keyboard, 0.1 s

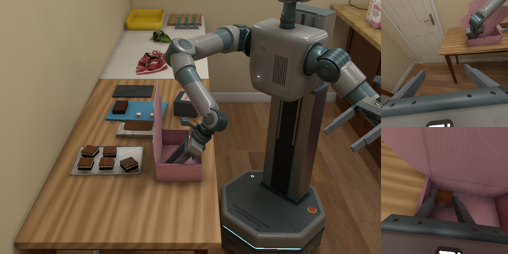R -85 865 1178, -64 77 0, 0 0 100, 56. L 468 661 1048, -80 50 -32, -28 15 95, 128. Base. Camera 1708, 0 51 86, 100 1 0

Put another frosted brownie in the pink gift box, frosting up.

R> d1 r14
